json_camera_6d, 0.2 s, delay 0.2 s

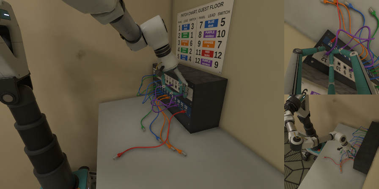R 172 -5 611, 44 74 51, -42 -33 85, 16, tips 0 -30 198, 6 3 200, -6 3 199. Base. Camera 1262, -6 -92 -40
{"arm": {"position": [0.172, -0.005, 0.611], "rotation": [-0.795, 0.585, -0.159, -0.416, -0.335, 0.846], "gripper": 0.016, "thumb": [0.000, -0.030, 0.198], "index": [0.006, 0.003, 0.200], "middle": [-0.006, 0.003, 0.199]}, "base": [0.000, 0.000, 0.000]}

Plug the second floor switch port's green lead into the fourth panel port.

{"arm": {"position": [0.165, -0.012, 0.608], "rotation": [-0.796, 0.584, -0.159, -0.416, -0.335, 0.846], "gripper": 0.015, "thumb": [0.000, -0.029, 0.199], "index": [0.005, 0.003, 0.199], "middle": [-0.006, 0.003, 0.199]}, "base": [0.000, 0.000, 0.000]}
